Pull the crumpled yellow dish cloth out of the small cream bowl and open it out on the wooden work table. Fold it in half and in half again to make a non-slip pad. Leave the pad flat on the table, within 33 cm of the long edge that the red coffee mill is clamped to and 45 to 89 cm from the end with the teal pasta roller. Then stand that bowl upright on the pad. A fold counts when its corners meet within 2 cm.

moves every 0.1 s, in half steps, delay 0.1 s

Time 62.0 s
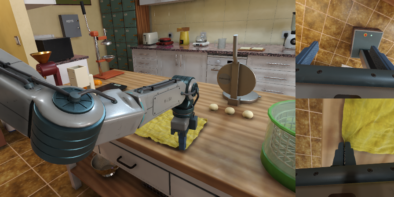C522 R523601385500600500541500591002e466532315 L274522493500600500592500461110e226408444

hold
R498496498500498500524
hold
hold
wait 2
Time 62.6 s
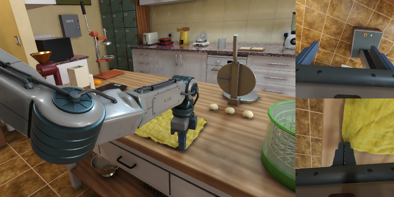C522 R523600385500600500540500592002e466532315 L274522493500600500592500461110e226408444

hold
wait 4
R498496496
R493492487
R490486477
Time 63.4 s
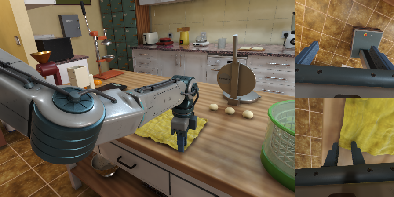C522 R523600385500600500540500592026e466532315 L274523493500600500592500461110e226408444

R490462477
R495436490500502500500
R504410522502506498500
R514398555504512496500
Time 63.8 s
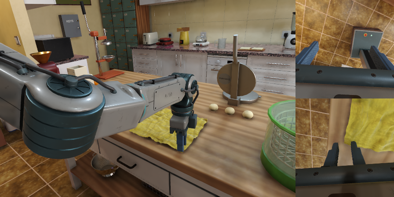C522 R522596382500600500540500592026e468525311 L274522492500600500592500461110e226408444

R520390580505514493500
R524388594505516493500
R526386600503516492500
R526386600503516492500
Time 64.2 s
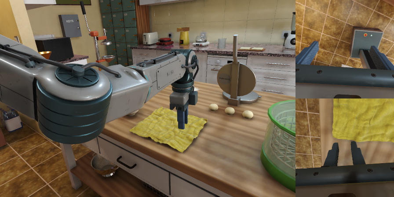C522 R525579392503600502546497589026e470525318 L274523493500600500592500461110e226408444

R526388596503516492500
R523394588505516493500
R517414571503512494500
R511436553504510496500
